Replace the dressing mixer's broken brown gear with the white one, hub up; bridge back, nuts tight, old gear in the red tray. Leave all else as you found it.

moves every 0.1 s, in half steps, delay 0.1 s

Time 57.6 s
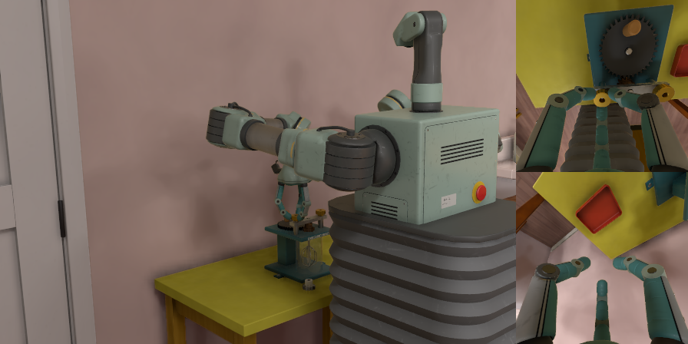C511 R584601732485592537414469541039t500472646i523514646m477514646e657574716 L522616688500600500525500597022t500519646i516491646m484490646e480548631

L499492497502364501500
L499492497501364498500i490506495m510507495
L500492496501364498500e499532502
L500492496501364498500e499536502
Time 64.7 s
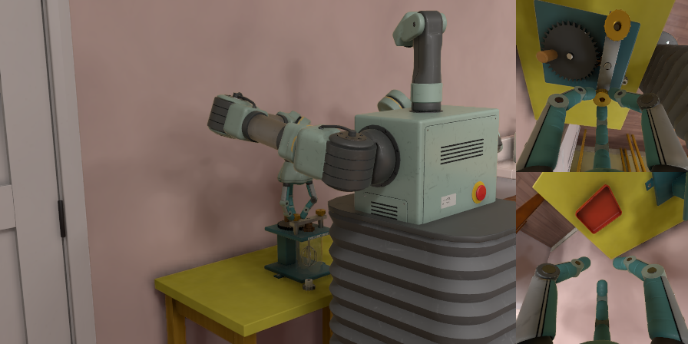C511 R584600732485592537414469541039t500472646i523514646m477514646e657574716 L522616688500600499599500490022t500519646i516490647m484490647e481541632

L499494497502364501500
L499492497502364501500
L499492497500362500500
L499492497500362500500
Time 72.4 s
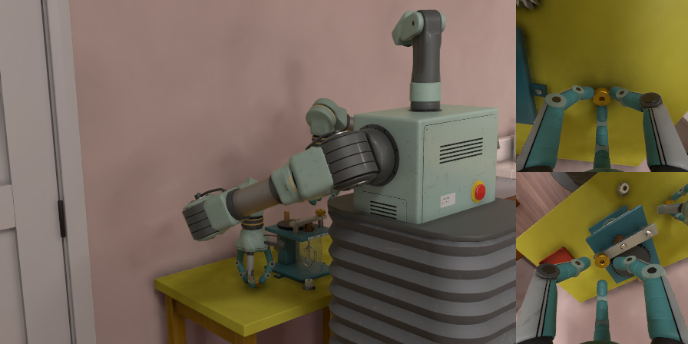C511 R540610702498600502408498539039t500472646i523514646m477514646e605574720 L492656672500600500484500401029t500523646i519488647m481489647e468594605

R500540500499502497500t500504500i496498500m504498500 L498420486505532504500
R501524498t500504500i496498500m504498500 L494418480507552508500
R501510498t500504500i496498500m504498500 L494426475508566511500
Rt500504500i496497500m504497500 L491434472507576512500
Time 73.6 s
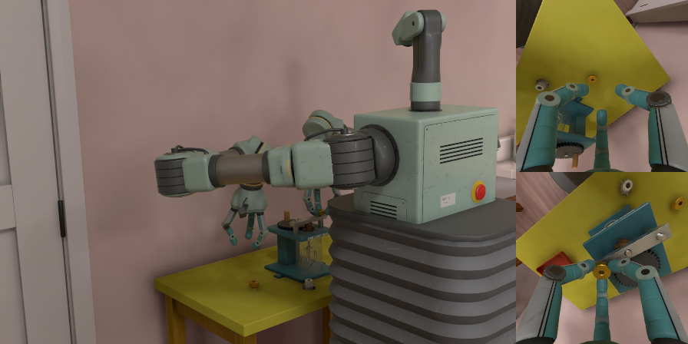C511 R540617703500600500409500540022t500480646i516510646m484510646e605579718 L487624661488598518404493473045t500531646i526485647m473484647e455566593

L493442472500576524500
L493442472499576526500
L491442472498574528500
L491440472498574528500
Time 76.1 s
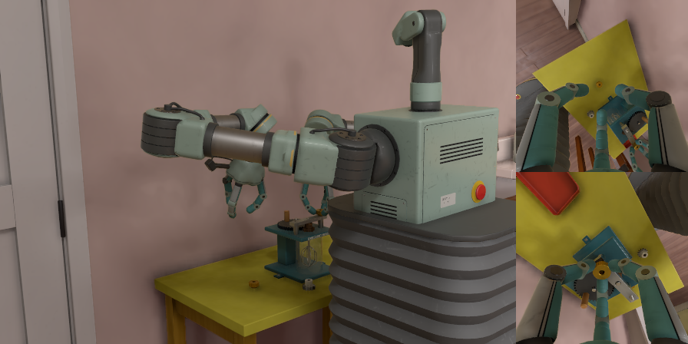C511 R540617702500600500458500409022t500480646i516510646m484510646e607566721 L483600650477592533439461569045t500531646i526485647m473484647e451542577

R503496499499364502500e499470502
R501496498502364501500 Le500498500
R501496498502364501500
R501496498502364501500
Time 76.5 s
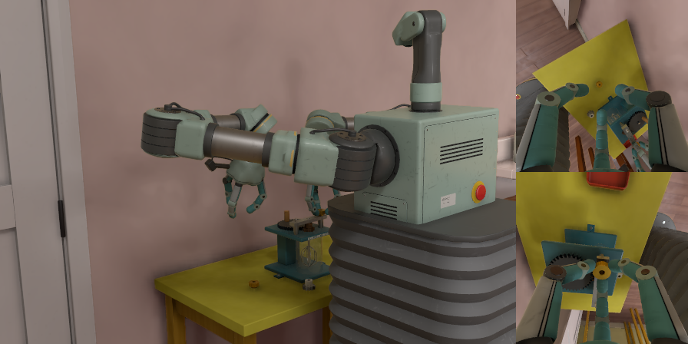C511 R540617702500600500536500407022t500481646i516510646m484510646e607560722 L483601650477592533439461569045t500531646i526485647m473484647e451542577

R501496498500364500500
R501496498500364500500
R501496498500364500500
R501496498499364502500
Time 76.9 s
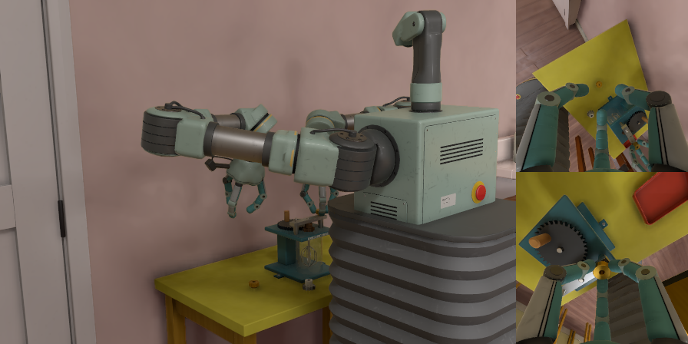C511 R540617702500600500592500462022t500481646i516510646m484510646e607554722 L483600650477592533439461569045t500531646i526485647m473484647e452541577

R501496498499364502500
R501496498500364500500
R501496498500364500500
R501496498500364500500
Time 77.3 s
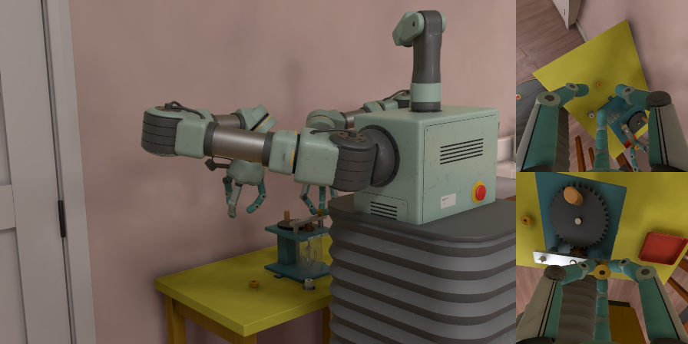C511 R540617702500600500592500540022t500481646i516510646m484510646e607549721 L483600650477592533439461569045t500531646i526485647m473484647e452541577

R501496498500364500500
R501496498500364500500
R501496498500364500500
R501496498499364502500
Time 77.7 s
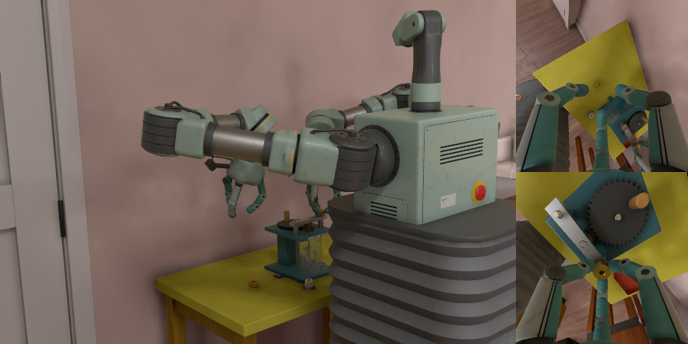C511 R540617702500600500535500594022t500481646i516510646m484510646e606544721 L483600650477592533439461569045t500531646i526485647m473484647e452541577

R501496498499364502500i492493495m509493495
R501496498499364502500
R501496498502364501500
R501496498502370501500t500506497i494495497m507495497
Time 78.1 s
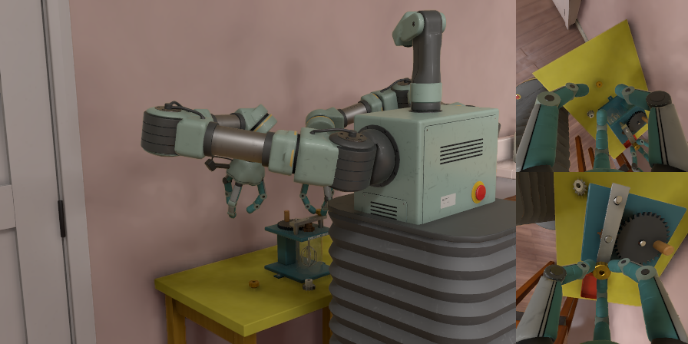C511 R540617703500600499456500590022t500481646i516510646m483510646e606540720 L483600650477592533439461569045t500531646i526485647m473484647e452541577

R504496497502408501500t500502499i498499499m503499499
R503496499500460500500t500499500i501501500m499501500
R503496499500532500500t500499500i502501500m498501500
R503496499498588499500t500497500i503501500m497502500
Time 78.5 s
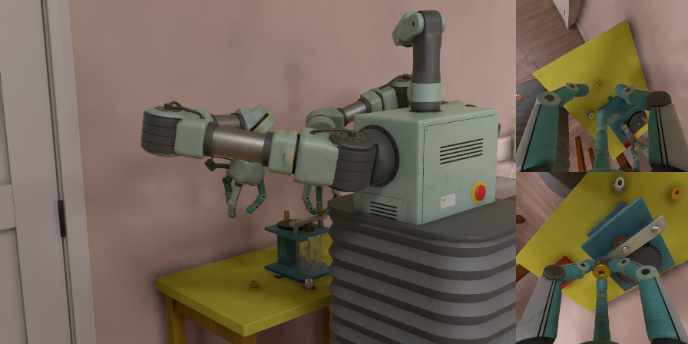C511 R540617702499600500414500550024t500479646i517510646m482510646e605538719 L483600650477592533439461569045t500531646i526485647m473484647e452541577

R503498499500622500500t500497500i503502500m497502500e504526506
R503498499500634500500t500497500i503502500
R503500499500636500500t500498500m498501500
R501498498500638500500i502501500
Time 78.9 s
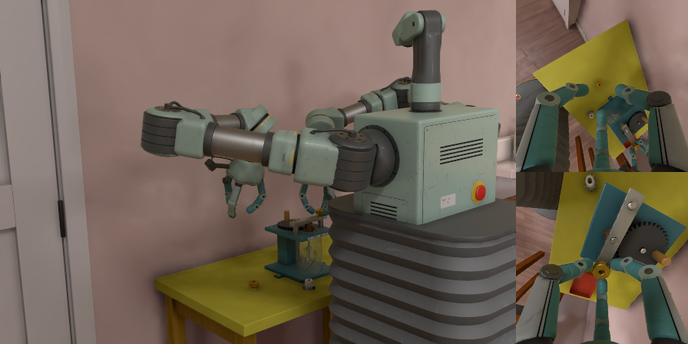C511 R540617703500600500457500590031t500476646i520512646m479512646e606541720 L483600650477592533439461569045t500531646i526485647m473484647e452541577

R502498496500638500500t500499500
R503496499500638500500
R504498497500638500500
R503498499500638500500
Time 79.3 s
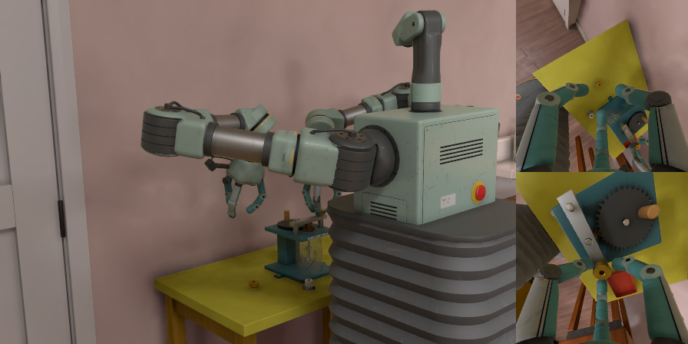C511 R540617702500600500545500589034t500475646i522513646m478512646e607545721 L483600650477592533439461569045t500531646i526485647m473484647e452541577

R503498499500638500500
R501498498500638500500
R501498498500638500500
R501498498500638500500
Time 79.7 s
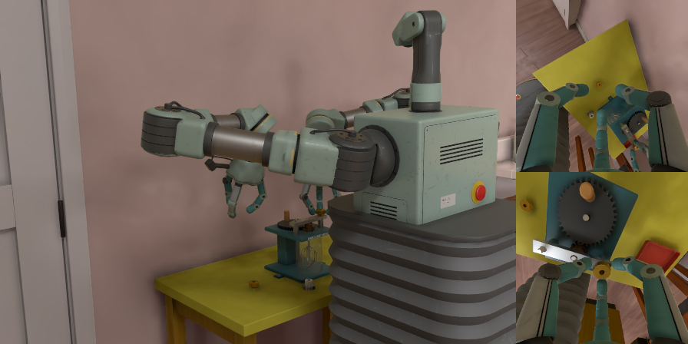C511 R540617703500600500593500538035t500474646i522513646m478512646e607549721 L483600650477592533439461569045t500531646i526485647m473484647e452541577

R503498499500636500500
R503498499500636500500e499540502
R504498497500636500500
R501498498500638500500
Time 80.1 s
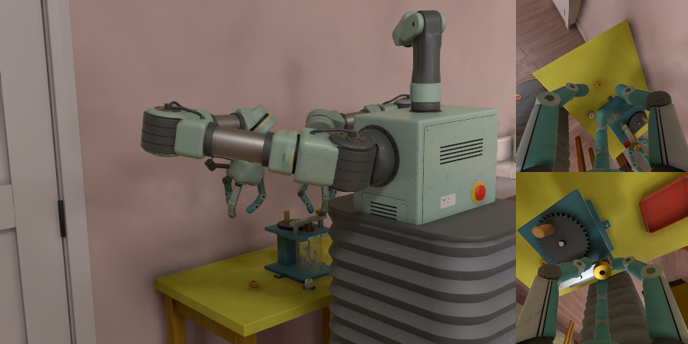C511 R540617703500600500586500450035t500474646i522513646m478512646e608556722 L483600650477592533439461569045t500531646i526485647m473484647e452541577

R503498499500638500500
R501498498500638500500
R503498499500638500500
R501498498500638500500
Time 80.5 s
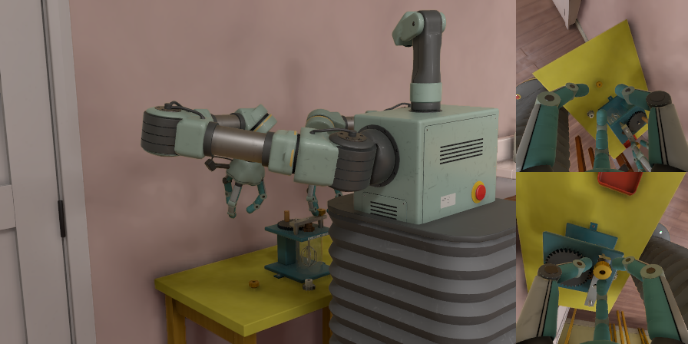C511 R540617703500600500532500405035t500474646i522513646m478512646e608560722 L483600650477592533439461569045t500531646i526485647m473484647e452541577

R503498499500638500500
R501498498500636500500
R501496498500636500500
R502498496498636499500
